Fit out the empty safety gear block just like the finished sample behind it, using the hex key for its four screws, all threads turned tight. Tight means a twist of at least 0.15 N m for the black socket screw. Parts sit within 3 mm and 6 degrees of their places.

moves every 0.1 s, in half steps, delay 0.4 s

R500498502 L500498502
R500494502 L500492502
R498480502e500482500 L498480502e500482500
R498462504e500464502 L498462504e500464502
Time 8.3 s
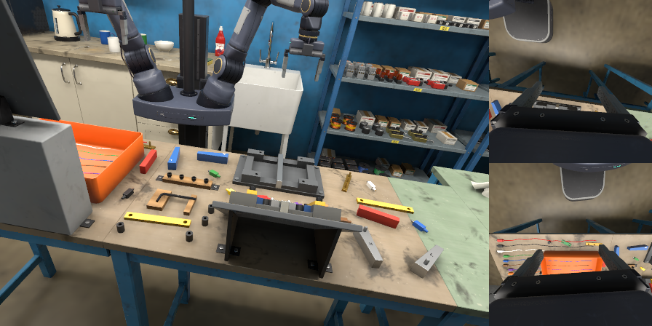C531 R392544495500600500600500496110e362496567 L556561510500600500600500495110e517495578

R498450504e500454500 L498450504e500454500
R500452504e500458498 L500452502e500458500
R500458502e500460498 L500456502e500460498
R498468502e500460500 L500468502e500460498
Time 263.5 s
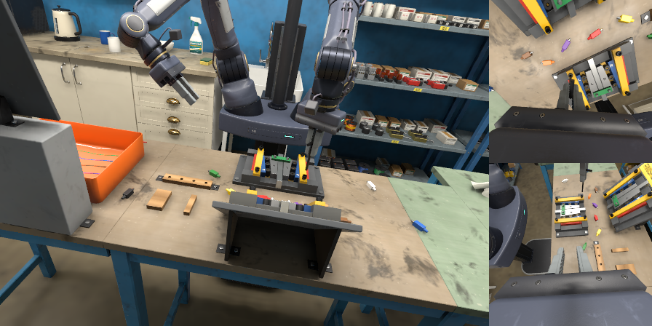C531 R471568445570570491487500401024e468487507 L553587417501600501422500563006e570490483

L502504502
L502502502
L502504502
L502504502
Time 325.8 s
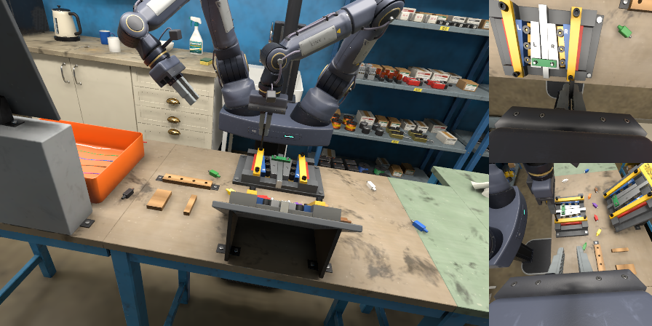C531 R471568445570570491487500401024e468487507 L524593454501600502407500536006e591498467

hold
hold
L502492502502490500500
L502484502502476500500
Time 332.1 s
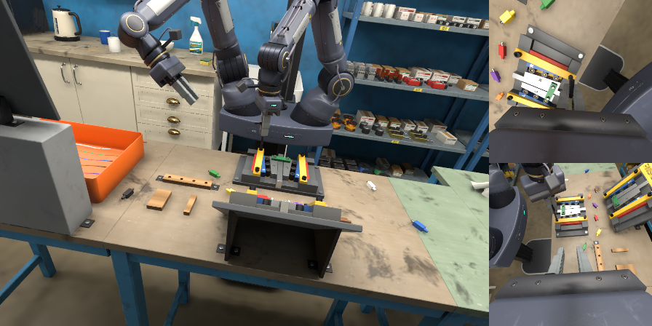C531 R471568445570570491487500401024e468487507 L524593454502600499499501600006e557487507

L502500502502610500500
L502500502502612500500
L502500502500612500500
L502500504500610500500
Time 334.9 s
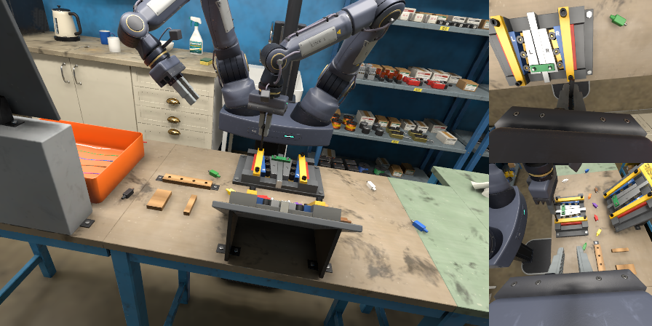C531 R471568445570570491487500401024e468486507 L524593454501600502407500538006e591497467

L504500502500512500500
L502500502500510498500
L502500502500510498500
L502500502500512498500
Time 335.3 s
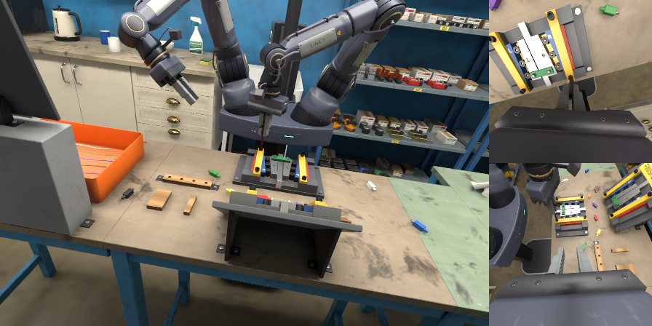C531 R471568445570570491487500401024e468486507 L523593454501600501413500550006e591498466

L502498502500496500500
hold
hold
hold
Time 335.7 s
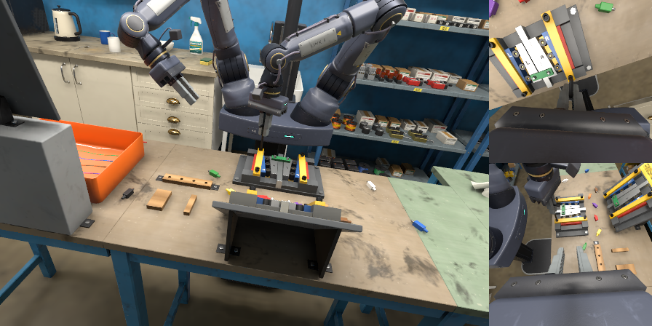C531 R471568445570570491487500401024e468486507 L524593454501600501417500556006e592498466

hold
L502488502500496500500
L502478500500488500500
L500476498498476500500
L500486494498458500500
L500496488500430498500
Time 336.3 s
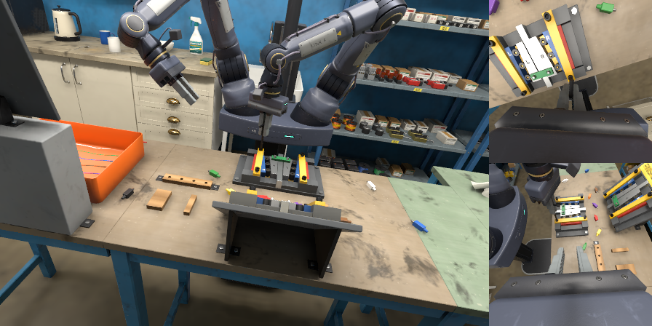C531 R471568445570570491487500401024e468487507 L524593454501600502415500553006e592498466

L500496480500404498500
L500494480500392498500
L500492480498386496500
L498494480498386496500
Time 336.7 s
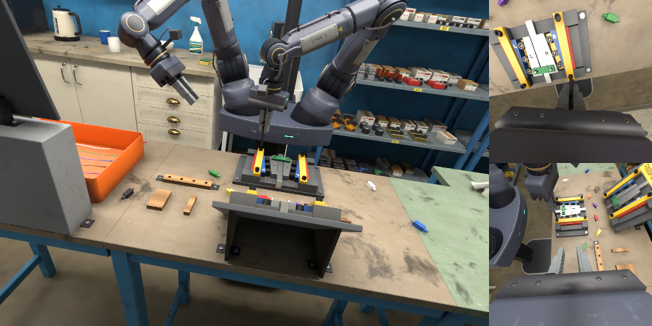C531 R471567445570570491487500401024e468486507 L523590453501600501407500537006e592496468

L498494480498386498500
L498494480498388498500
L500494480498386498500
L500494480498386498500
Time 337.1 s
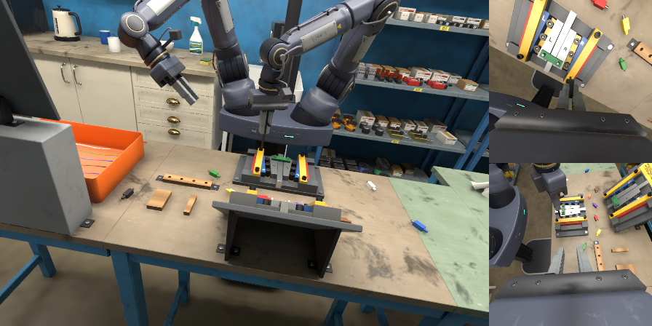C531 R471568445570570491487500401024e468486507 L523589449502600502408502461006e588494472

L500494480498386498500
L498494480500386498500
L498494480500384498500
L500494480498386496500
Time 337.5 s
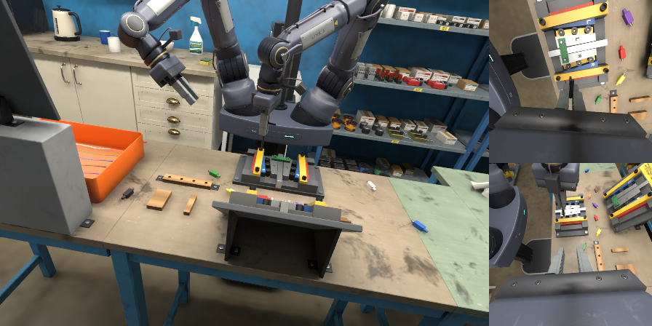C531 R471568445570570491487500401024e468486507 L522588443502600502479502402006e581492476

L500494480498388496500
L498494480498386498500
L500492480498388498500
L500492480496386498500
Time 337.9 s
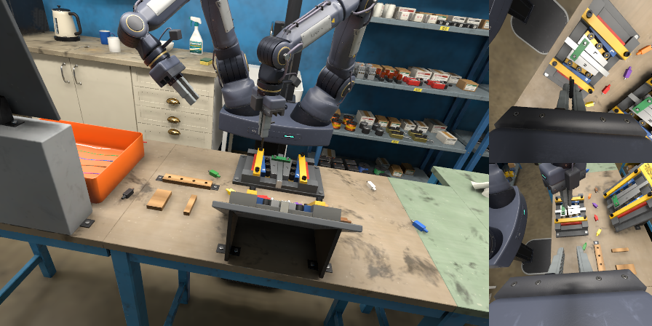C531 R471568445570570491487500401024e468486507 L521587439502600503561501421006e575491479

L500494480496384498500
L498494480498386498500
L500494480498386498500
L500494480498386498500
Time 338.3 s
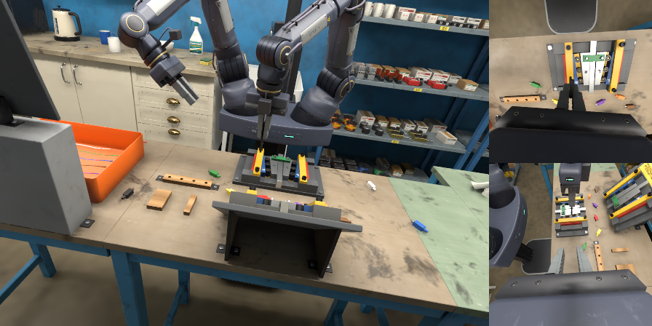C531 R471568445570570491487500401024e468486507 L521586435502600503598499482006e570491481

L500494480498386498500
L500494480496388498500
L498494478496386498500
L498494480498384498500
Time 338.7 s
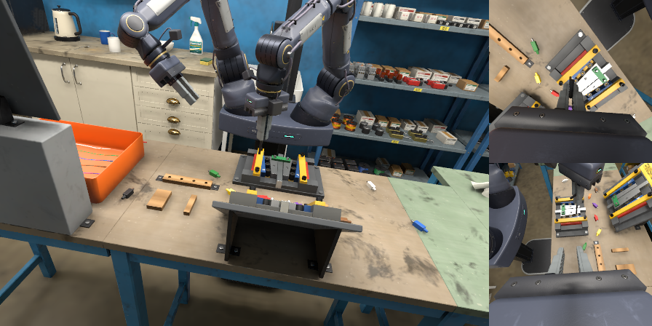C531 R471568445570570491487500401024e468486507 L520584429502600502570497571006e561493485

L500494482498392498500
L502494486498418498500
L502496490498444498500
L502498496498472500500
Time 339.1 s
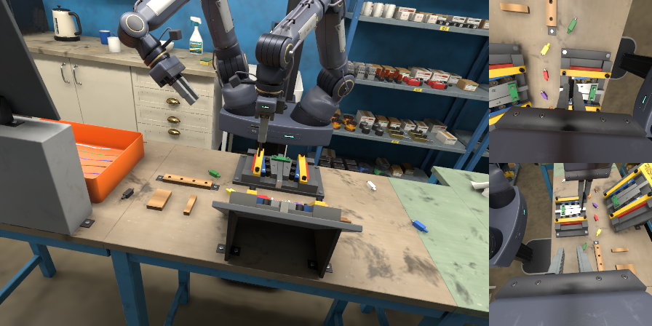C531 R471568445570570491487500401024e468486507 L519583424502600502492498600006e554496487

hold
L502498502500500500500
hold
hold
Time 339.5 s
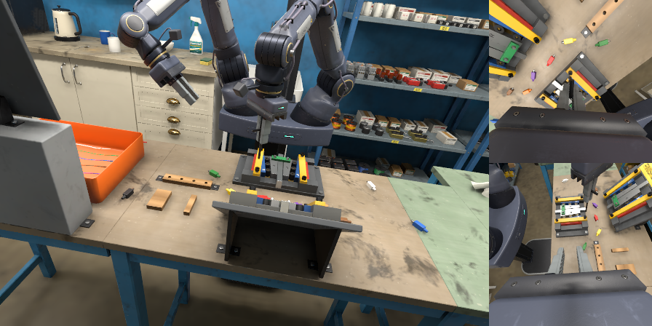C531 R471568445570570491487500401024e468486507 L519583421502600502442500581006e550498487

hold
hold
hold
hold
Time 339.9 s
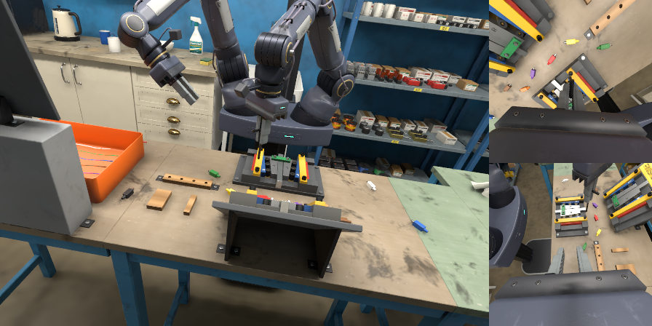C531 R471568445570570491487500401024e468486507 L519583421502600502441500581006e549498487

L504508504
L506518504500502500500
L506522504
L504522502
L502518502
L502514502
L502510502
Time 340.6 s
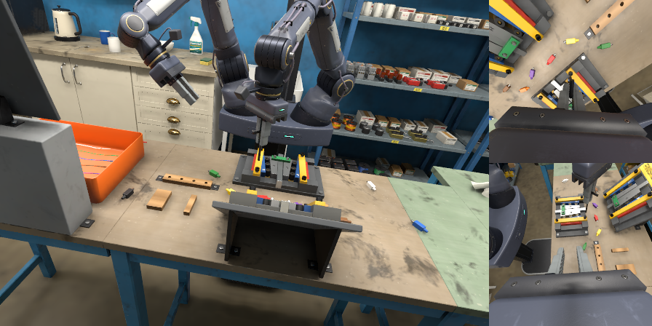C531 R471568445570570491487500401024e468486507 L519585422502600502442500581006e549499487

L502508502
hold
L502502502
L502504502
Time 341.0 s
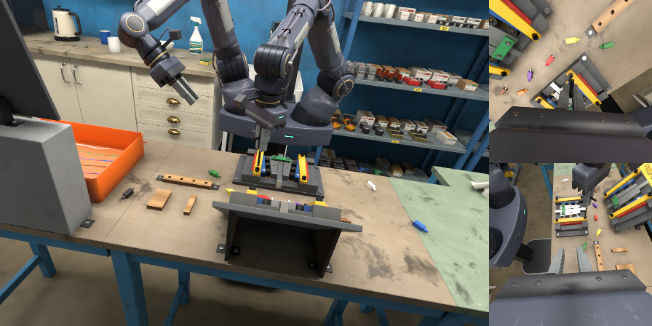C531 R471568445570570491487500401024e468486507 L519589422502600502442500581006e548500486

L502506502
L504504502
hold
hold
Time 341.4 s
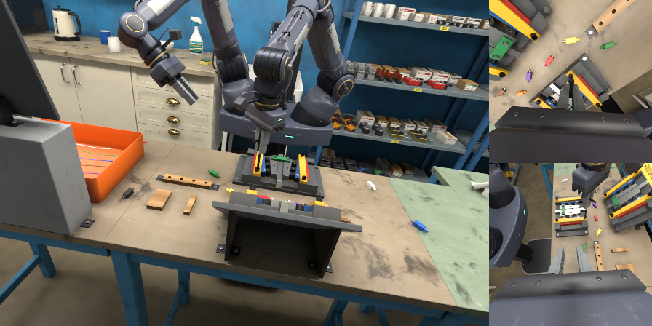C531 R471568445570570491487500401024e468486507 L519591422502600502442500581006e548500486

hold
L504498502500500498500
L504498502500526498500
L504500502500570498500
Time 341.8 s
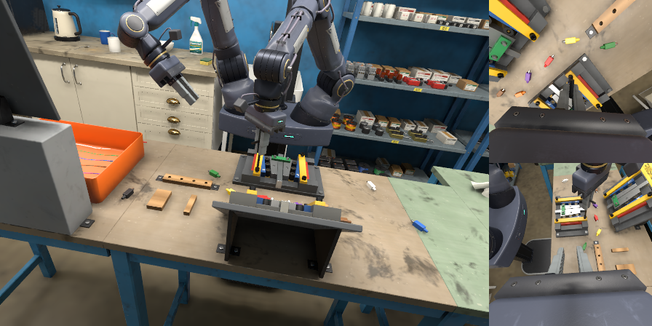C531 R471568445570570491487500401024e468486507 L519591422502600502442500581006e548500486

L504500502500602500500
L504502502500612500500
L504502502500614500500
L502500502500612500500
L502500502502614498500
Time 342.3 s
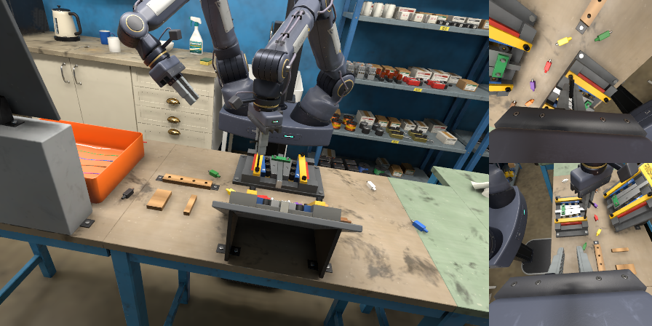C531 R471568445570570491487500401024e468486507 L519591422503600500471501596006e549500485

L502500502502614498500
L504500504502614500500
L504500504502614500500
L504500504502612500500
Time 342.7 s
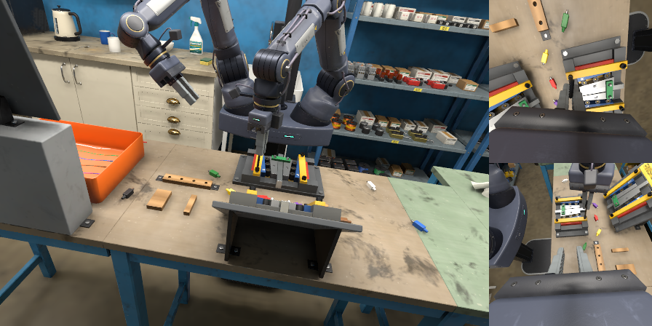C531 R471568445570570491487500401024e468486507 L519592421502600497553501585006e557497481

L502500504502614498500
L504500506502612498500
L504500506502612498500
L504500504502612500500
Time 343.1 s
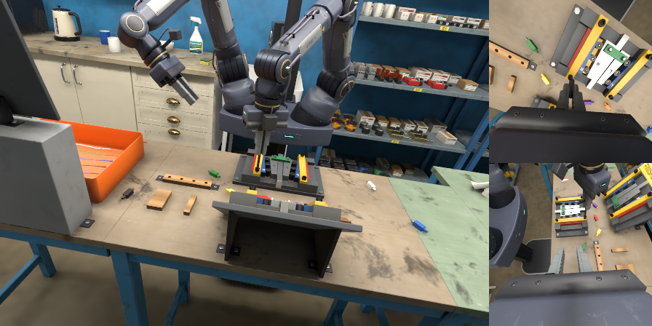C531 R471568445570570491487500401024e468486507 L519592421499600496600501505006e566497475

L504500504502612500500
L504500504502616498500
L504500504500614498500
L504500504500614498500
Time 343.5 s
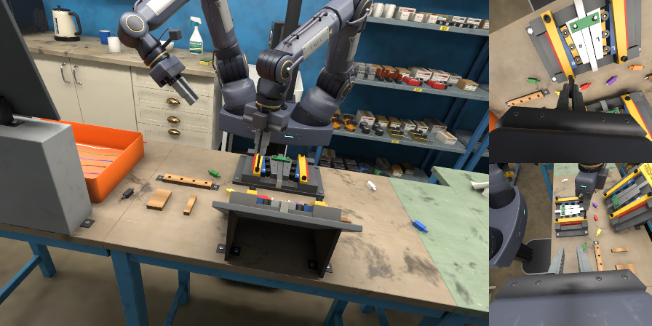C531 R471568445570570491487500401024e468486507 L519592421498600497578500437006e571498471

L504500504500612500500
L506500504502612500500
L504500504502612498500
L504500504500612498500
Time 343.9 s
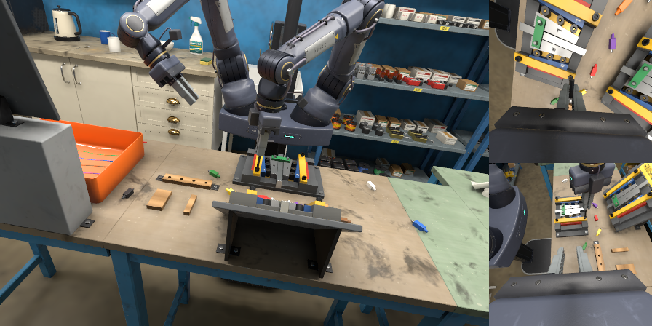C531 R471568445570570491487500401024e468486507 L519592421496600500503500400006e577501466

L504500504500614500500
L506500504502612500500
L506500504502614498500
L504500504500612498500
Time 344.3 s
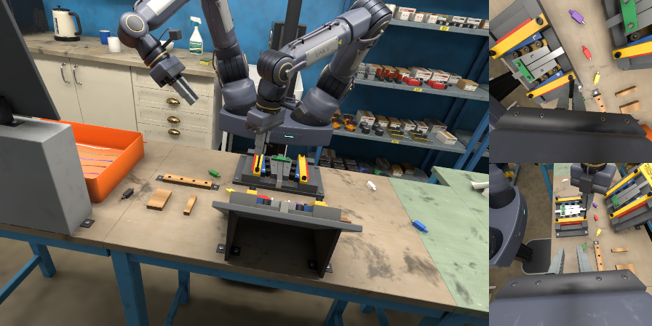C531 R471568445570570491487500401024e468486507 L519592421498600502428500431006e582505461

L504500504500614500500
L506500504502612500500
L506500504502614498500
L504500504502588498500
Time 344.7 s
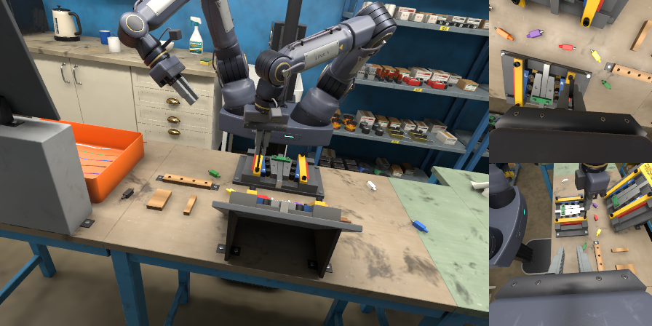C531 R471568445570570491487500401024e468486507 L519592421501600502402500519006e585510456

L504500504502542498500
hold
hold
L504490504500492500500
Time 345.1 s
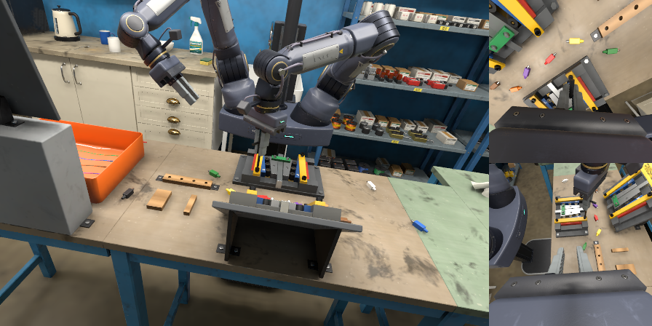C531 R471568445570570491487500401024e468486507 L519592421502600501443501582006e587514453

L504484504500478500500
L504486504502442498500
L502494502502406498500
L500498500500388500500
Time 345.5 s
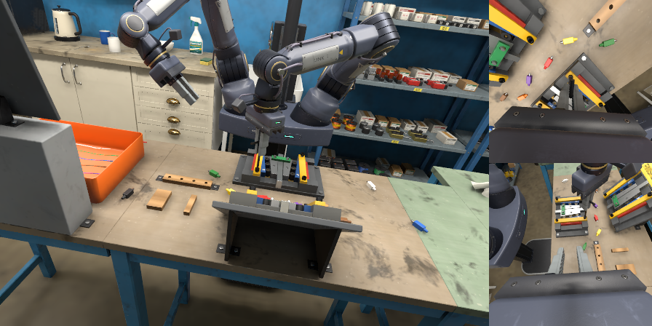C531 R471568445570570491487500401024e468486507 L519592421502600501447500585006e587514453

L500498502498386500500e492486512
L502498502500388500500
L502498502500384500500
L500498502500384500500
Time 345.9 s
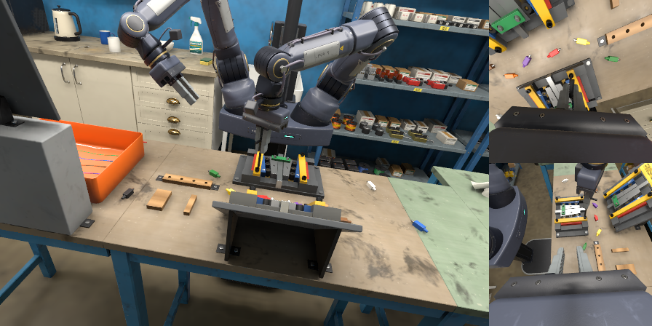C531 R471568445570570491487500401024e468486507 L519590422502600503408500538006e585510455

L500500502500386500500
L502498502500386500500
L502498502500386500500
L502498502500388500500
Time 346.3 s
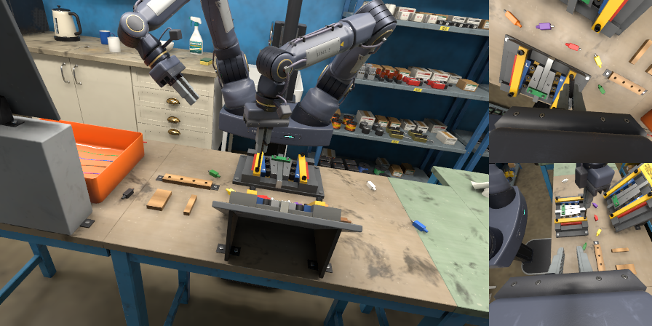C531 R471568445570570491487500401024e468487507 L519590422499600503410500457006e584507459

L502498500500386500500
L502498500500384500500
L502500502500388500500
L502500502500388500500
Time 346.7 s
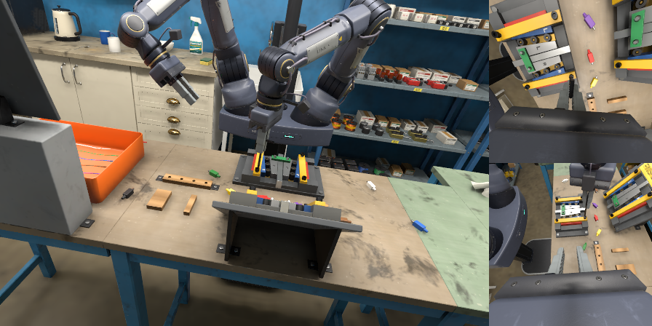C531 R471568445570570491487500401024e468487507 L519590422497600501472500404006e580502463

L502498502500384500500
L502498502500386500500
L504498502500388500500
L504500502500388500500
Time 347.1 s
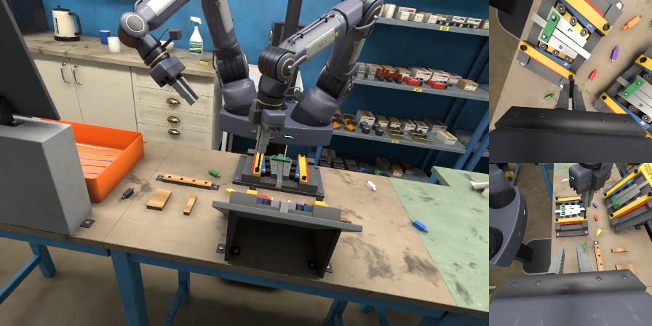C531 R471568445570570491487500401024e468487507 L519590421497600499545500411006e577499467

L502500502500386500500
L502498500500386500500
L502498502500388500500
L502498502500386500500
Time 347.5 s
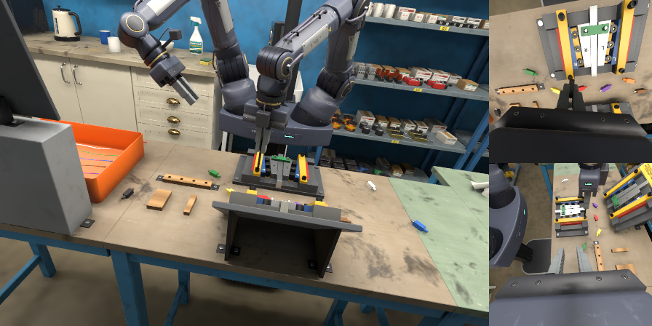C531 R471568445570570491487500401024e468487507 L519590422499600497597500475006e570497473

L502498502500386500500
L504500502500388500500
L504500502500386500500
L502500502500388500500
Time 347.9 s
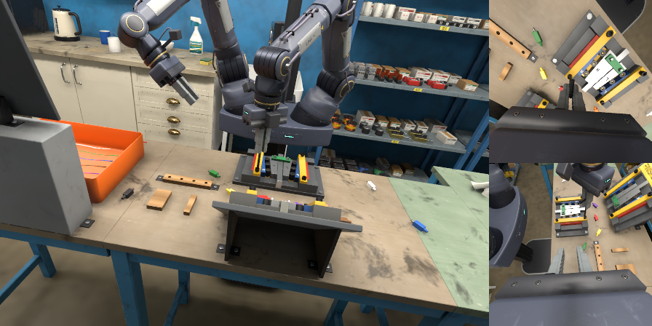C531 R471568445570570491487500401024e468487507 L519590422502600497583500556006e563497478

L502498502498388500500
L502498502498402500500
L502498502500422500500
L502498502500446500500
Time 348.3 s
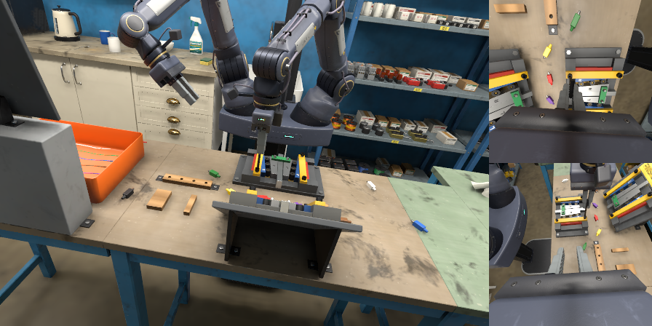C531 R471568445570570491487500401024e468487507 L519590422503600500513500599006e556498481

L502500502500470500500
L504500502500488500500
L502502502
L502504502
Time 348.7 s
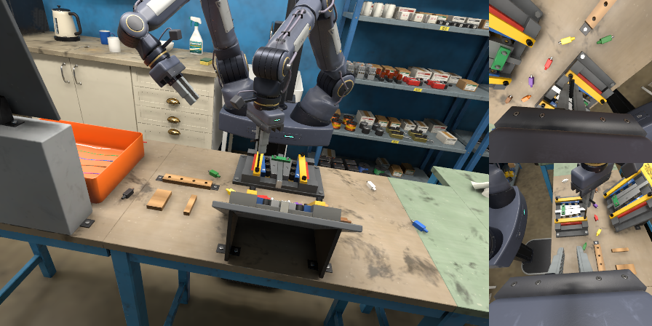C531 R471568445570570491487500401024e468487507 L519590422503600502449500586006e550499485

L502506502
hold
hold
L502500502
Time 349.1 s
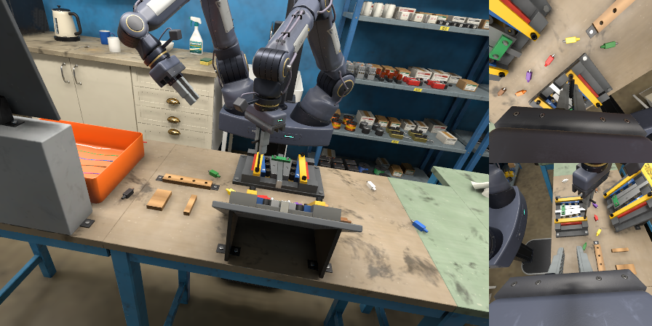C531 R471568445570570491487500401024e468487507 L519591422503600502442500581006e549500485

L502496502
hold
L500498502
hold
L502500502
L502504502
L502506502
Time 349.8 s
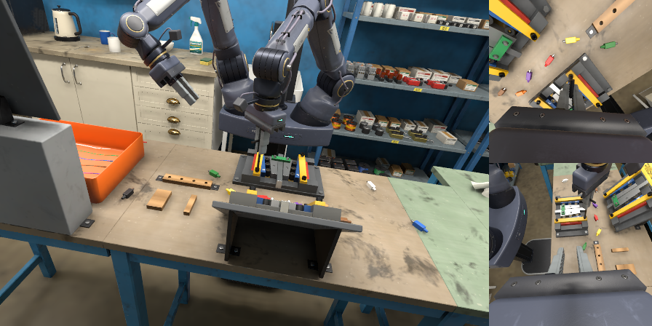C531 R471568445570570491487500401024e468487507 L519591422503600502442500581006e549500485

hold
hold
hold
L504500502500546500500
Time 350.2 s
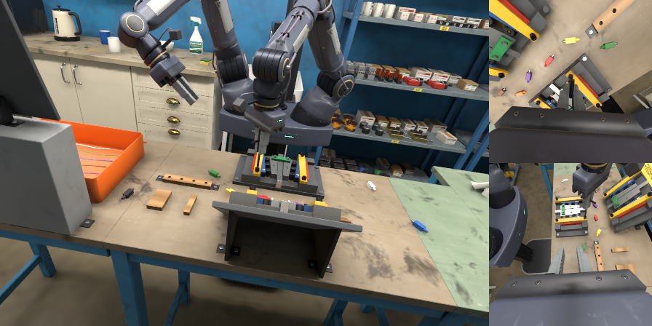C531 R471568445570570491487500401024e468487507 L519591422503600502442500581006e549500485

L504502502500594500500
L504502502500612502500
L504500502500610502500
L502500502502612500500
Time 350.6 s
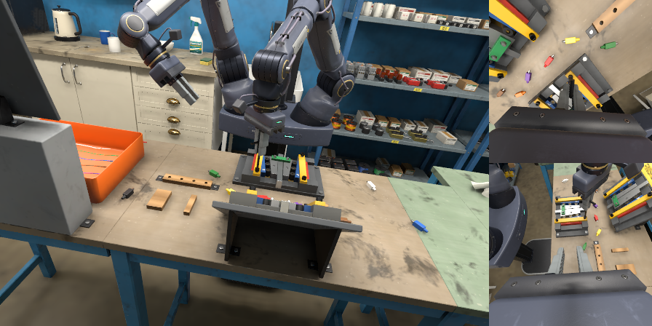C531 R471568445570570491487500401024e468487507 L519592422503600502445500583006e549500485

L502500502502612500500
L502500504502616500500
L502500504500614500500
L502500504502612500500
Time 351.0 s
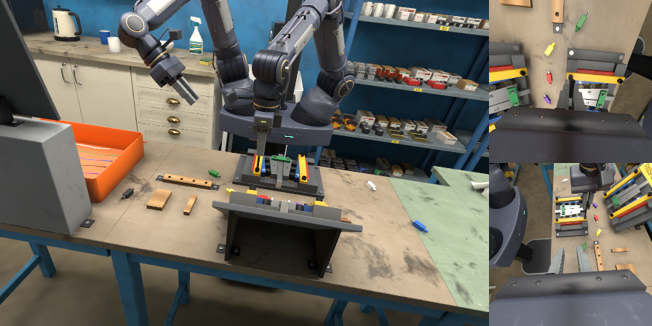C531 R471568445570570491487500401024e468487507 L519592421503600498523501597006e555498482

L502500504502612500500
L502500504502614500500
L504500504502612500500
L504500504502612498500
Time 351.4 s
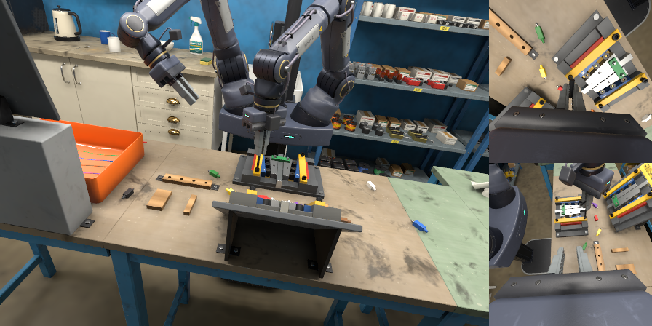C531 R471568445570570491487500401024e468487507 L519592421501600496589501546006e562497478

L504500504502614498500
L504500504502614498500
L504500504502614500500
L504500504502614500500
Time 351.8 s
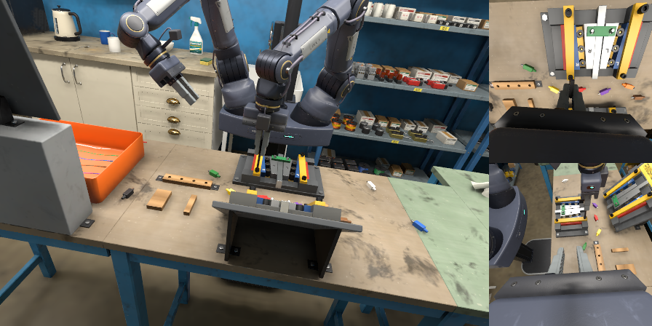C531 R471568445570570491487500401024e468487507 L519592421498600496593501464006e570497473

L504500504500614498500
L504500504500614498500
L506502504500612498500
L506502504502612500500
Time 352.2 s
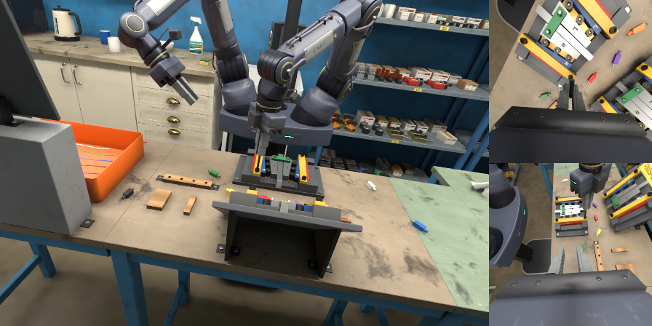C531 R471568445570570491487500401024e468487507 L519592421496600499525500403006e578501466

L506502504502614500500
L506502504502614498500
L504502504500616498500
L504502504500612498500
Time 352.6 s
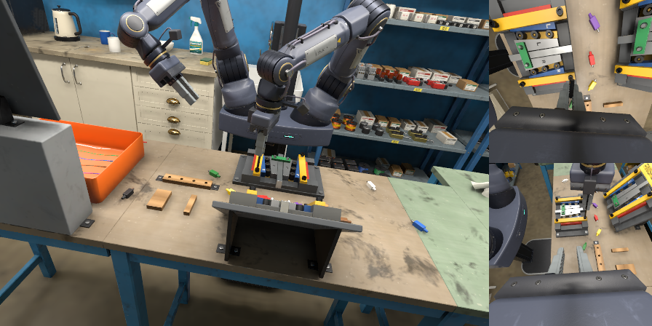C531 R471568445570570491487500401024e468486507 L519592421497600501453499412006e581504462

L504502504502612500500
L506502502502612500500
L504502502502614500500
L504502504500612500500
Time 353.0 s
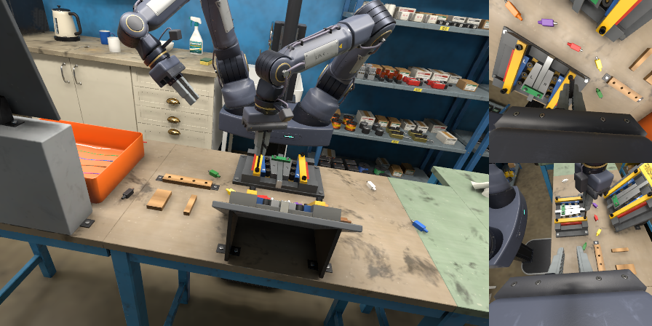C531 R471568445570570491487500401024e468487507 L519592422500600502403500478006e584508457

L504502504500606500500
L504502504502566498500
L504502502502524498500
hold
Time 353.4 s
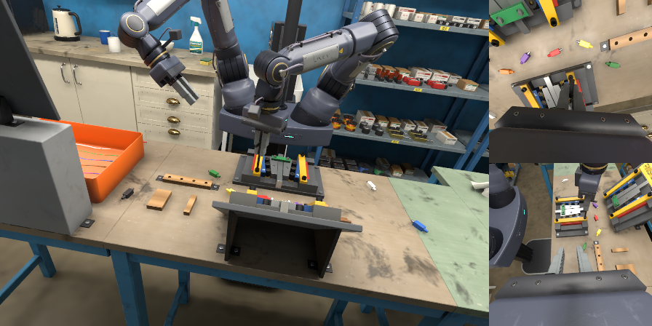C531 R471568445570570491487500401024e468487507 L519592421502600502418500558006e586512454

hold
L504492504502490500500
L504484504502476500500
L504484504502440498500
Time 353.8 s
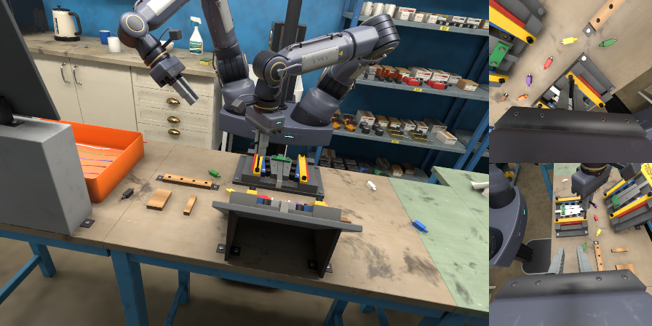C531 R471568445570570491487500401024e468486507 L519592421502600501448501586006e587515452

L502494502500406498500
L500498502500390500500
L500498502500386500500
L500498502500384500500
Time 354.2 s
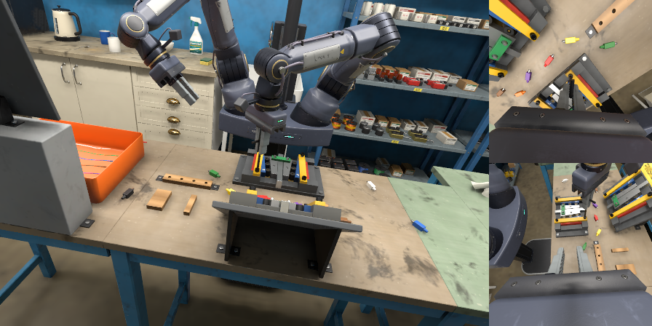C531 R471568445570570491487500401024e468487507 L519590422502600502437500578006e588514453

L502500502500386500500
L502498502500386500500
L502498502500386500500e490484514
L502498500500386498500
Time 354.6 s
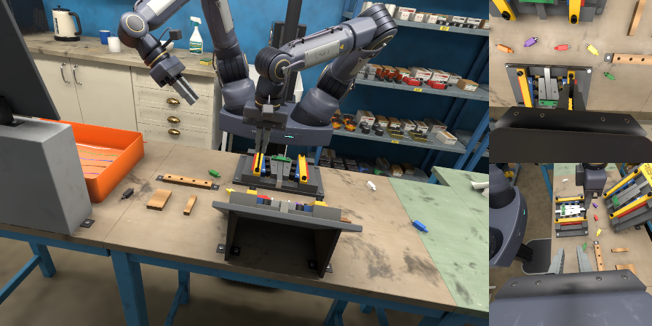C531 R471568445570570491487500401024e468487507 L519590422501600504400500508006e585510456

L502500500500386500500
L502500502500386500500
L502498502500384500500
L500496502500388500500
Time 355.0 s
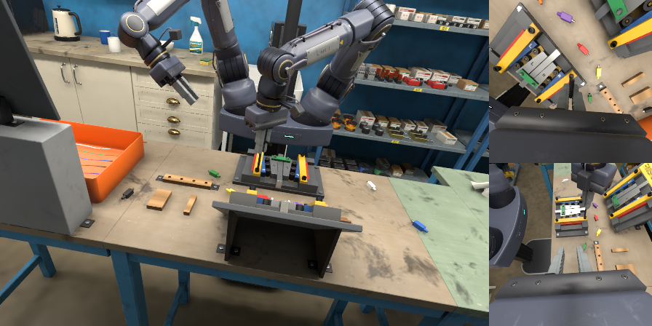C531 R471568445570570491487500401024e468486507 L519590422498600502436500424006e582505460

L502498502500386500500
L502500502500388500500
L502500502500388500500
L502498502500388500500
